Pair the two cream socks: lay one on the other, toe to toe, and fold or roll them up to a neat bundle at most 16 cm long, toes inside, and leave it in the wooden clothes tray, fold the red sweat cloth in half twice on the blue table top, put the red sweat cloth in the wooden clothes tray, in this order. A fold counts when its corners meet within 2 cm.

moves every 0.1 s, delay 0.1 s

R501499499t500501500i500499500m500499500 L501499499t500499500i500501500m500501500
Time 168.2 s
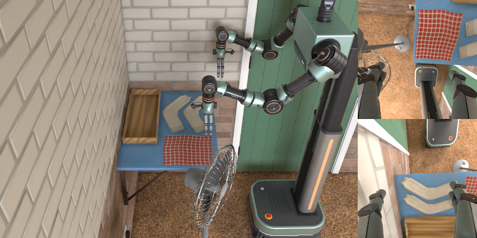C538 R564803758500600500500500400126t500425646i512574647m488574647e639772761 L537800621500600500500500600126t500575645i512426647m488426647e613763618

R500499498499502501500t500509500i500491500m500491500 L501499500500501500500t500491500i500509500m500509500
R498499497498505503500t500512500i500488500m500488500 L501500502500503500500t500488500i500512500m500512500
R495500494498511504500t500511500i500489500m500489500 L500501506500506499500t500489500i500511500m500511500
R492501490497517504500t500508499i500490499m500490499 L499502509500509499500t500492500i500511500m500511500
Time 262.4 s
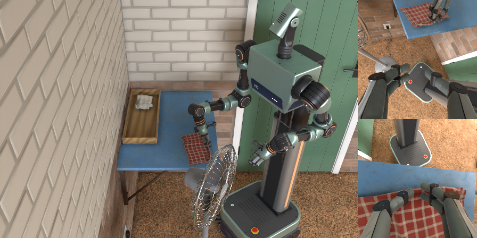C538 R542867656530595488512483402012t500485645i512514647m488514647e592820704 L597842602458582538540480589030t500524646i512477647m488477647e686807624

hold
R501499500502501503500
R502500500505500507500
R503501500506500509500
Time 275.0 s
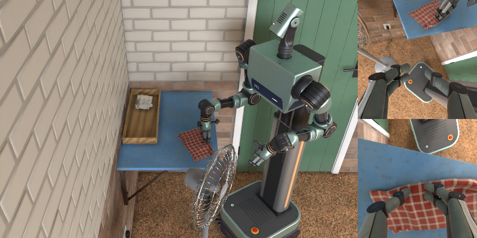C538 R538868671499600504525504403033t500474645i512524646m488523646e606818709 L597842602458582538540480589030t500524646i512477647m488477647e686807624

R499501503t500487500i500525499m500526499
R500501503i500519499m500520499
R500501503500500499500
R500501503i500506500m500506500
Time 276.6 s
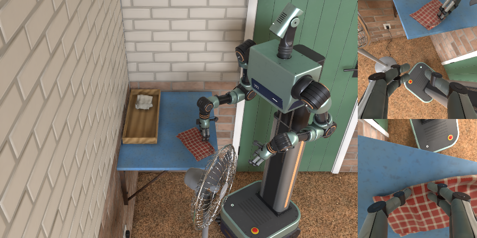C538 R537868675499600502525502403033t500479645i512528646m488528646e602817719 L597842602458582538540480589030t500524646i512477647m488477647e686807624

R500501501
R500500501t500501500i500498500m500498500
R500498501t500509497i500492499m500491499
R500494500t500519492i500485496m500484496
R500489501501498501500t500524489i500480494m500480494
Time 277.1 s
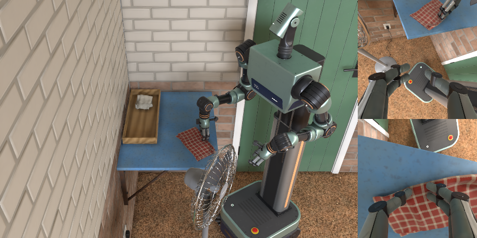C538 R537867675499600502525502403024t500483644i512524646m488524646e602817719 L597842602458582538540480589030t500524646i512477647m488477647e686807624

R500487502502496502500t500519492i500483495m500483495
R499489505503492503500t500511496i500488497m500488497
R499494506504491503500t500488509i500505505m500505505
R499498504502494502500t500487509i500505505m500505505
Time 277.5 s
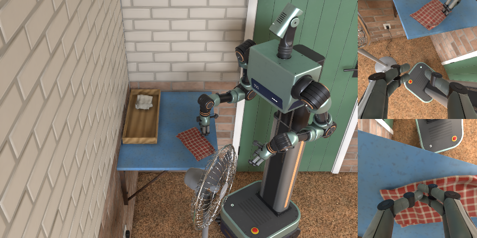C538 R536863677496600505533506406000t500502637i512508642m488508642e603817719 L597842602458582538540480589030t500524646i512477647m488477647e686807624

Ri500503504m500503504
R500499500i500499501m500499501
Rt500506498i500495498m500495498
R500499500500499500500t500499500i500501500m500500501
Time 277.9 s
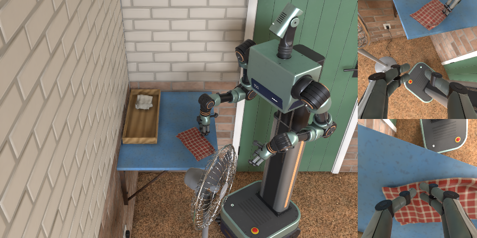C538 R536863678494600506536508407005t500490645i512512646m488512646e603817719 L597842602458582538540480589030t500524646i512477647m488477647e686807624

R500499502501497501500t500505498i500496499m500496499
R499499504503495502500t500497501i500502501m500502501
R499498506504491504500t500503500i500498500m500498499
R498498508506488505500t500496502i500501501m500501501
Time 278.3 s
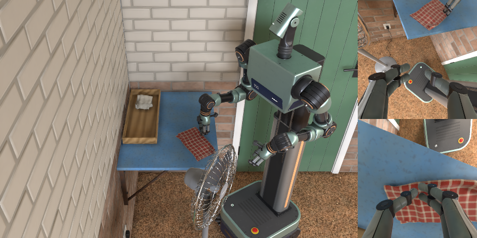C538 R535862679492599508541511409001t500492644i512510646m488510646e604817719 L597842602458582538540480589030t500524646i512477647m488477647e686807624

R498497509507487505500i500500501
R498497509507486505500
R497497509508486505500
R497498509508486505500
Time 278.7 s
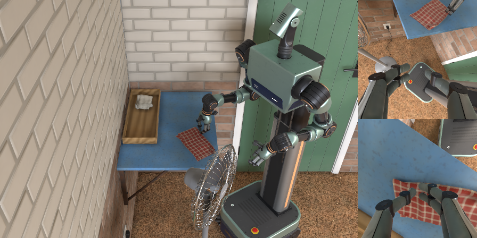C538 R534861683482597515557523421004t500489645i512510647m488511647e609816717 L597842602458582538540480589030t500524646i512477647m488477647e686807624

R497497509509486504500
R498497509509487504500
R498497509509487504500
R498498508508488503500
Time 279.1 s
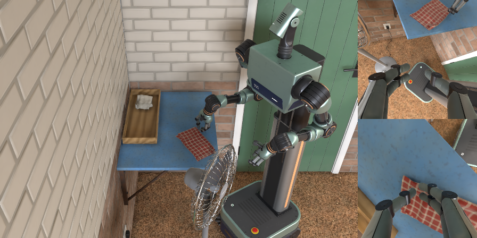C538 R533860687473593523569536437005t500489645i512510647m488511647e615815714 L597842602458582538540480589030t500524646i512477647m488477647e686807624

R499499506507492502500
R499499504504495502500
hold
hold
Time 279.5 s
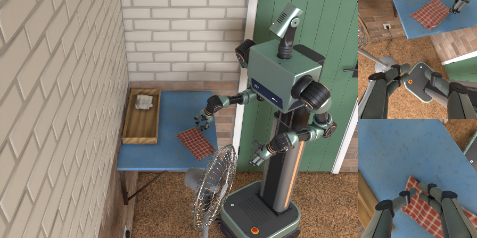C538 R532860689467590527575542449005t500489645i512510647m488511647e619814713 L597842602458582538540480589030t500524646i512477647m488477647e686807624

hold
R500503501
R500506501
R500509501501500499500
R500511501
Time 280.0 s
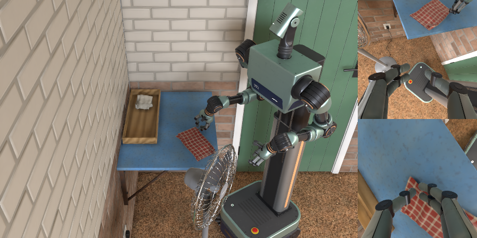C538 R532861689467590527575543449005t500489645i512510647m488511647e619814714 L597842602458582538540480589030t500524646i512477647m488477647e686807624

R499511501
R500509501
R500506500
R501503500
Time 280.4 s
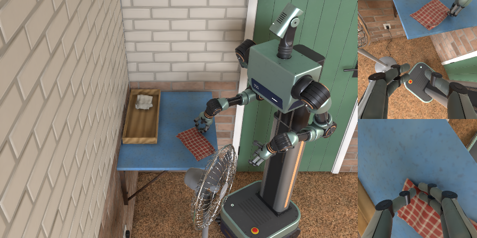C538 R531866690468590528575542449004t500489645i512510647m488510647e618814714 L597842602458582538540480589030t500524646i512477647m488477647e686807624

hold
hold
R501500499502508502500
R502500498503515504500
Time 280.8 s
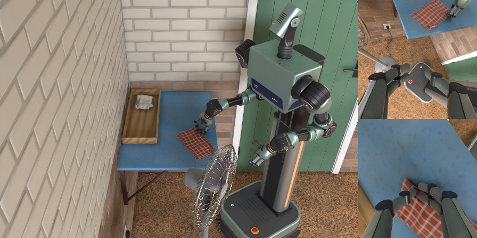C538 R532867690468590528575542449004t500489645i512510647m488510647e619814714 L597842602458582538540480589030t500524646i512477647m488477647e686807624

R502500498501517502500
R501500499499516499500
R499501501494510494500
R498501502490503491500
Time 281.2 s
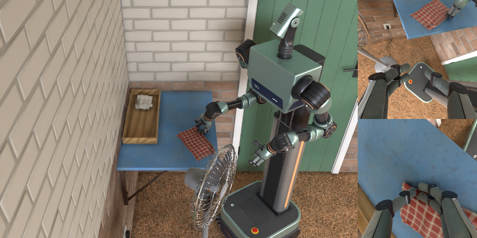C538 R532867689473589536561545435004t500489645i512510647m488510647e617815707 L597842602458582538540480589030t500524646i512477647m488477647e686807624

R497500504488496489500
R497501503488492489500
R497501503488490488500
R498501502489490488500m500503501
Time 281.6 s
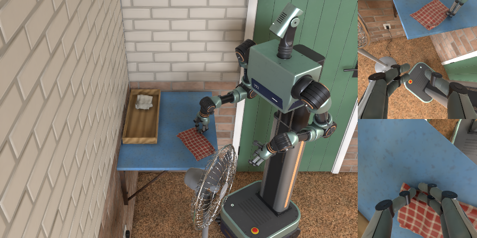C538 R532867690486597521568525431004t500489645i512510647m488509646e604815724 L597842602458582538540480589030t500524646i512477647m488477647e686807624

R497501502490490488500
R498501501491491489500
R498501501492493491500m500505502
R498501500494495492500
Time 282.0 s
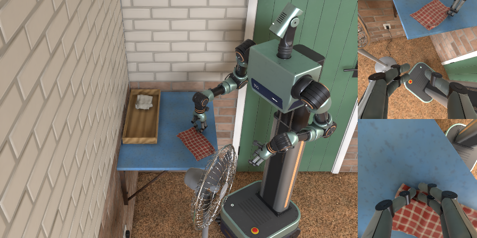C538 R531868691500600506579504439003t500489645i512510647m488508645e590809739 L597842602458582538540480589030t500524646i512477647m488477647e686807624

R499501500496497495500m500505502
Rm500505502
R501501499t500498501
hold
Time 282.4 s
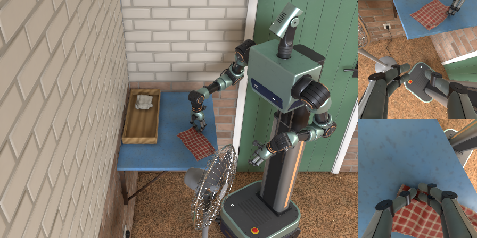C538 R530868691507600500582494443003t500490645i512510647m488510646e585806744 L597842602458582538540480589030t500524646i512477647m488477647e686807624

hold
Rt500497501
R501500500t500491501i500506500m500510502
R501497500t500489501m500512502
R501493499t500490501m500511501
R501487497501502501500m500504500
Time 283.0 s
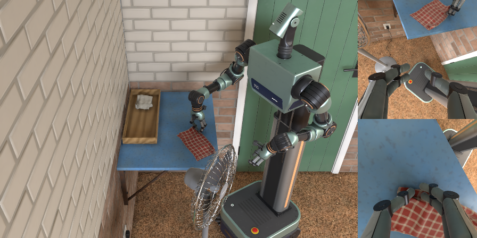C538 R530867691507600500582494443014t500484646i512514647m488516648e585806744 L597842602458582538540480589030t500524646i512477647m488477647e686807624

R502486494501506501500t500501500m500497499
R504490489501511502500t500503500m500495499
R506494486501515502500t500504499
R507496484501517503500
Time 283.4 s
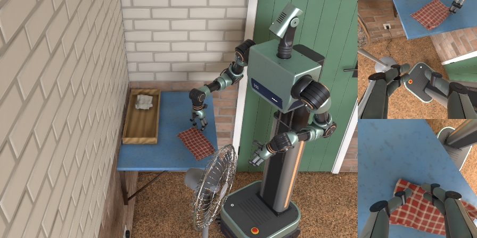C538 R531863688506600501577496436020t500481646i512516647m488519647e585807743 L596842602458582538540480589030t500524646i512477647m488477647e686807624

R506497484500517503500
R506497483500518503500
R505498486500516502500
R504498489500512502500
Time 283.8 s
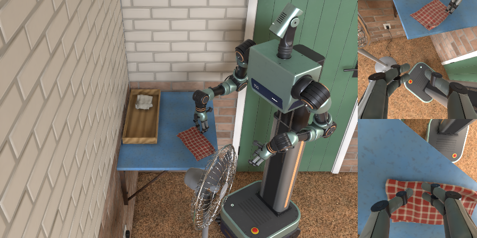C538 R533862682502600500558499419017t500483645i512516647m488517647e592812733 L597842602458582538540480589030t500524646i512477647m488477647e686807624

R503499493500507501500
hold
hold
hold
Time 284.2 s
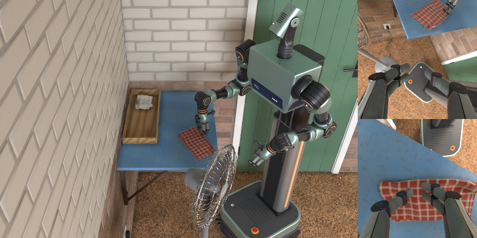C538 R535861678501600500548500412017t500483645i512516647m488517647e595815728 L597842602458582538540480589030t500524646i512477647m488477647e686807624

R501505500504503503500
R501511500508505504500
R502513499508506504500
R502510498506505504500
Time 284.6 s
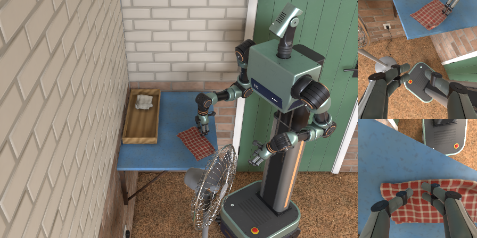C538 R534864679498600505544506411017t500483645i512516647m488517647e599816722 L596842602458582538540480589030t500524646i512477647m488477647e686807624

R502507499504502502500
R501505501
hold
R500501501
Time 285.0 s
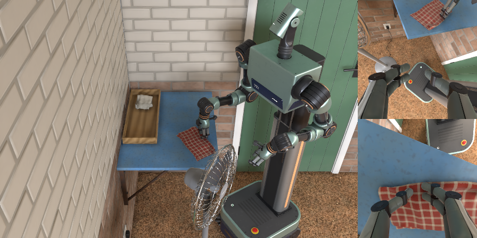C538 R535867678495599511541512409017t500483645i512516647m488516647e604818715 L597842602458582538540480589030t500524646i512477647m488477647e686807624

R500501500
hold
Rt500496500i500505500m500505500
R499501502499500500500t500487500i500515500m500515500
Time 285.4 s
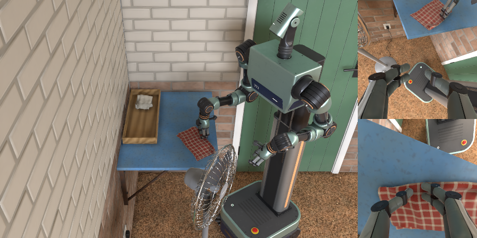C538 R535867678495599511541512409016t500483645i512516646m488516647e604818715 L597842602458582538540480589030t500524646i512477647m488477647e686807624

R499501503498500499500t500479500i500527499m500527499
R499501503498500499500t500479500i500532498m500533498
R500501503498500499500i500530498m500530498
R500502503i500522498m500523498
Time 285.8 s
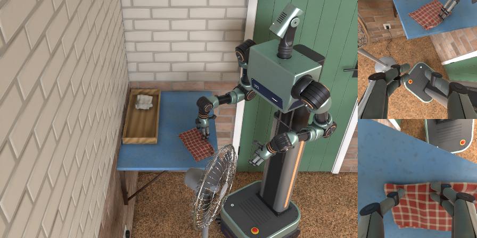C538 R534867679496600509541510409060t500462646i512539645m488539645e602817718 L597842602458582538540480589030t500524646i512477647m488477647e686807624

R500502503499500499500i500514499
R499501503i500506500m500507500
R499501503499500499500t500505499i500494502m500494502
R499501503t500512499i500484503m500484503
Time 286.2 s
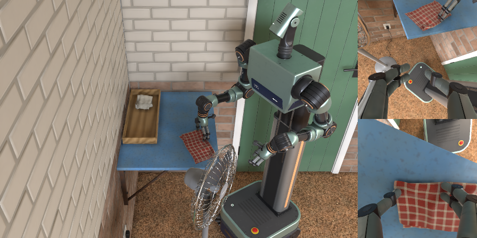C538 R534867680497600507541508409080t500458645i512556644m488555644e600816722 L597842602458582538540480589030t500524646i512477647m488477647e686807624

R499501503t500520496i500476501m500476501
R499501504t500520496i500476500m500476500
R499501504500500500500i500483499m500483499
R499501504t500482503i500506501m500506501
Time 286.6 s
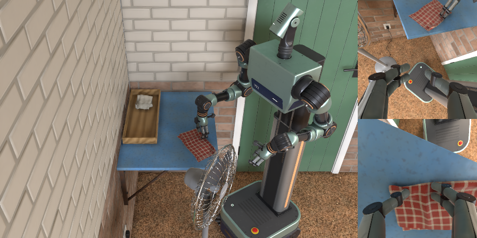C538 R533867681497600506541506409037t500478642i512533645m488533645e598815725 L597842602458582538540480589030t500524646i512477647m488477647e686807624

R499500503i500512502m500513502
R499500503i500515502m500515502
R500501502i500512501m500512501
R500502502500500500500i500509500m500509500
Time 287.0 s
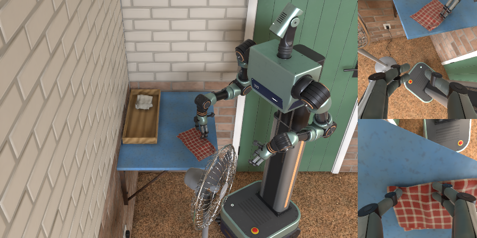C538 R533867683497600505541506409063t500459645i512540647m488540647e597814728 L597842602458582538540480589030t500524646i512477647m488477647e686807624

R499502503i500507500m500507500
R499502503500500499500
R500502503
Ri500501500m500501500
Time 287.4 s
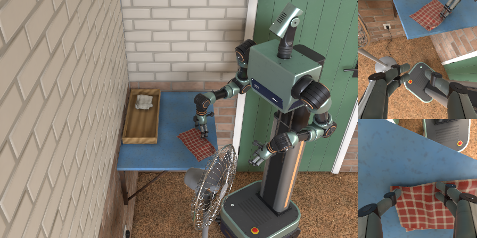C538 R532867684498600504541505409070t500458645i512546647m488545646e595813731 L597842602458582538540480589030t500524646i512477647m488477647e686807624

hold
Ri500498500m500498500
Ri500497501m500497501
R500501500i500496501m500496501
R500498501i500496501m500496501
R500494501501501501500i500495500m500495500
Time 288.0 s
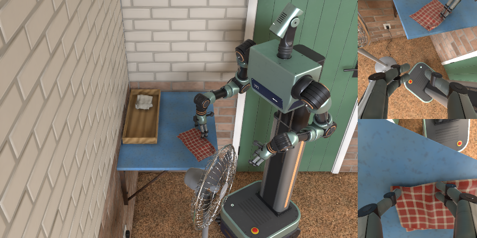C538 R532867684498600504541504409070t500458645i512545647m488545647e595813731 L597842602458582538540480589030t500524646i512477647m488477647e686807624

R500489501500504501500
R499486501500509500500
R498489503500516499500i500500499m500500499
R496493505500523500500m500501500
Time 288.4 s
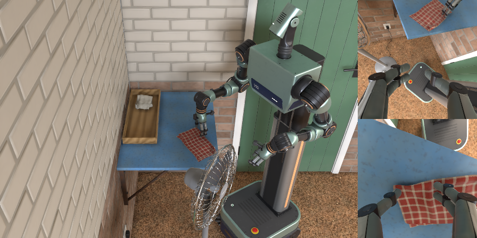C538 R532864685498600505535505406066t500458645i512541647m488541647e593812733 L597842602458582538540480589030t500524646i512477647m488477647e686807624

R495496506500527500500m500501500
R495498506500529499500
R495498506500530499500
R495498506500529500500
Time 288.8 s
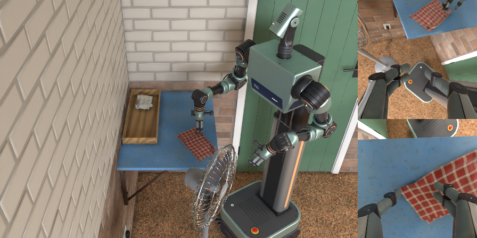C538 R530862687501600505497505400066t500458645i512541646m488541647e588810737 L596842602458582538540480589030t500524646i512477647m488477647e686807624

R495498506501529500500i500500501
R495498507501530499500
R495498507501530499500
R495498506501530500500
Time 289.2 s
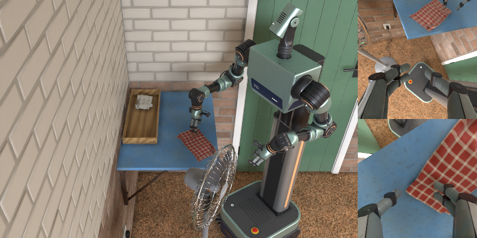C538 R528861690503600505456506411066t500458645i512541647m488541647e583807741 L597842602458582538540480589030t500524646i512477647m488477647e686807624

R495498505501528500500
R496498505501526500500
R498498504501519500500
R499498503501512500500
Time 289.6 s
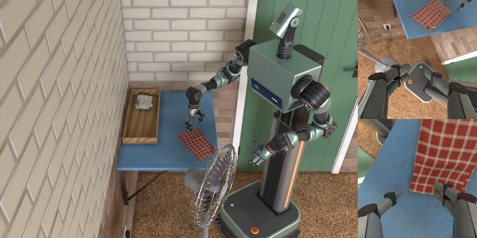C538 R525861692506600505423507436066t500458645i512541647m488541647e579804745 L596842602458582538540480589030t500524646i512477647m488477647e686807624

R500499501500506500500
hold
hold
hold
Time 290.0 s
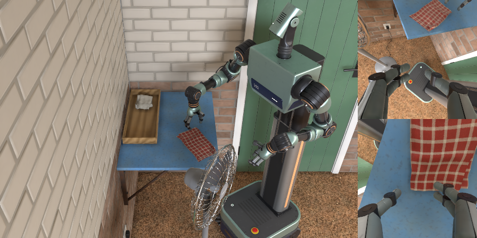C538 R525860693507600504416508446066t500458645i512541647m488541647e578803746 L596842602458582538540480589030t500524646i512477647m488477647e686807624

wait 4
R500500499
R500506497
R500511495500500501500
R500512495
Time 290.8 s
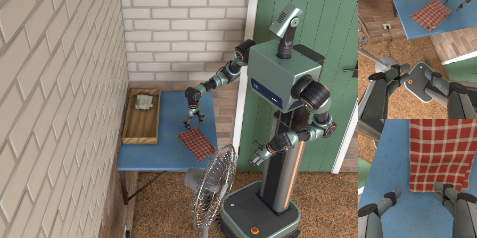C538 R525862692506600504416508446066t500458645i512541647m488541647e579804745 L596842602458582538540480589030t500524646i512477647m488477647e686807624

R500511496500499501500
R500509498
R500505499
R500502500
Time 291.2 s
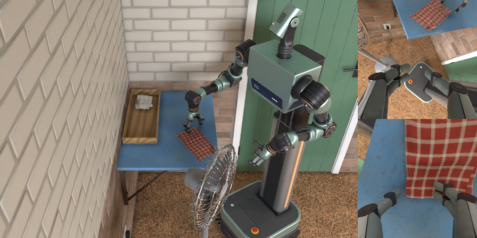C538 R524867691506600504417507445066t500458645i512541647m488541647e582808740 L596842602458582538540480589030t500524646i512477647m488477647e686807624

R501501500
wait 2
Ri500501499
hold
Rt500502500
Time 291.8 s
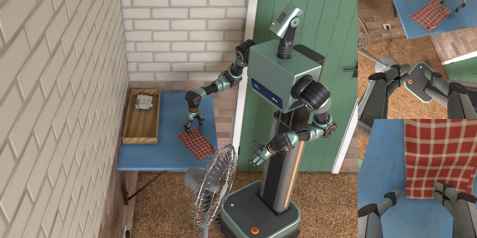C538 R524867691505600504417506445066t500458645i512541646m488541646e582808740 L597842602458582538540480589030t500524646i512477647m488477647e686807624

Rt500518500
hold
Rt500517500
Rt500511500
hold
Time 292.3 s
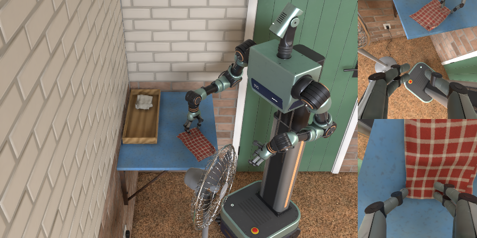C538 R524867691505600504417506445050t500475646i512541646m488541646e582808740 L597842602458582538540480589030t500524646i512477647m488477647e686807624

hold
hold
hold
hold
R501497500t500488500i500488501m500487500
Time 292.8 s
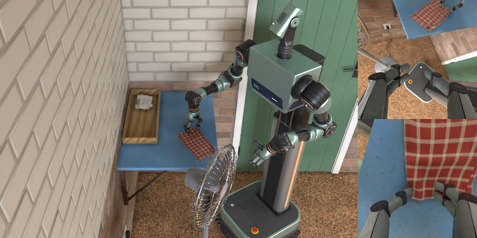C538 R524867691505600504417506445043t500481646i512541646m488541646e582808740 L597842602458582538540480589030t500524646i512477647m488477647e686807624

R501492500m500485500
R501487498499496500500m500487500
R501484494499491500500m500496500
R502486489499484499500m500501500
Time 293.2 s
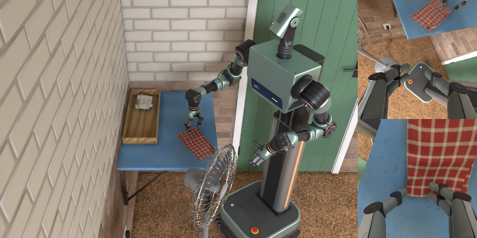C538 R524863690505600503419506441042t500470646i512530647m488528647e581807741 L596842602458582538540480589030t500524646i512477647m488477647e686807624

R502490484498477500500
R502494481498471500500
R503496480499469500500
R503496479499468500500
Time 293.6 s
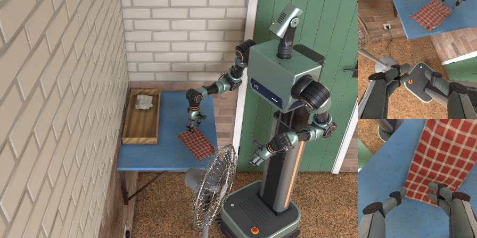C538 R525860684504600503445505417043t500469646i512529647m488529647e582810735 L596842602458582538540480589030t500524646i512477647m488477647e686807624

R503496479498469500500
R503496480498469500500
R503496480498468501500
R503495480499469501500
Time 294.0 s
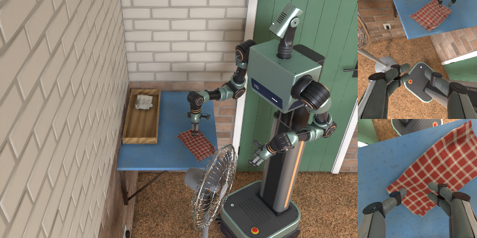C538 R526858675503600502488502401043t500469646i512529647m488529647e585816723 L596842602458582538540480589030t500524646i512477647m488477647e686807624

R503496480499469501500
R502496480499470501500
R502496482499471501500
R502497487499479501500
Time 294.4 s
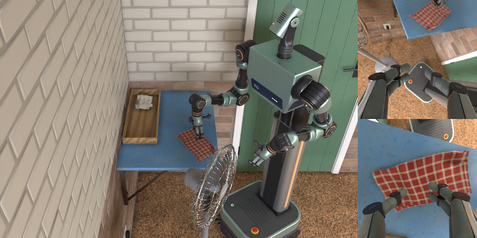C538 R527857666501600501533500405043t500469646i512529647m488529647e590819710 L597842602458582538540480589030t500524646i512477647m488477647e686807624

R502498492500487501500
R501499496500493500500
hold
hold
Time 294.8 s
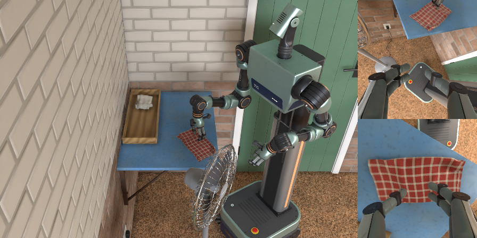C538 R527856663501600500549500413043t500469646i512529647m488529647e592820703 L597842602458582538540480589030t500524646i512477647m488477647e686807624

hold
R499500502500505500500t500506500i500494500m500495500
R497500505499510500500
R493501509498517499500i500494500m500495500
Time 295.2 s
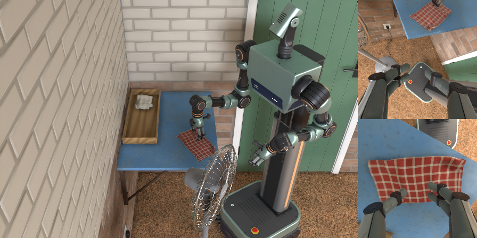C538 R527857664501600500545500411038t500472646i512527647m488527647e591820704 L597842602458582538540480589030t500524646i512477647m488477647e686807624

R489502513498524498500t500501500i500499500m500499500
R486503515497528498500t500505499i500496499m500496500
R486503516497530498500t500502500i500498500m500498500
R486503517497531497500t500504499i500496499m500497499
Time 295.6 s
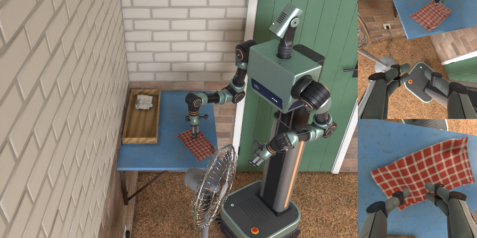C538 R522858669502600496511496401030t500477645i512523647m488523647e584818714 L596842602458582538540480589030t500524646i512477647m488477647e686807624

R487503516498531497500t500499500i500500501m500499500
R487503516498530496500t500499500i500501500
R487503515498530496500i500501500
R485502516498531496500
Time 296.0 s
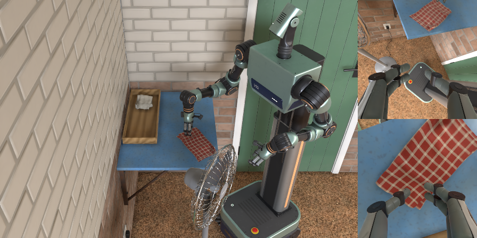C538 R516859676505600492467494406028t500477645i512522647m488522646e576813727 L596842602458582538540480589030t500524646i512477647m488477647e686807624

R486502516498531496500
R487503515499530495500
R488503513499526495500
R491501510499519497500
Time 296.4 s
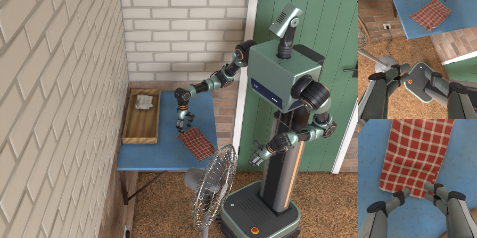C538 R510861682507599487429496430028t500477645i512522646m488522646e569807737 L596842602458582538540480589030t500524646i512477647m488477647e686807624

R495500507500513498500
R499500503500507499500
hold
hold
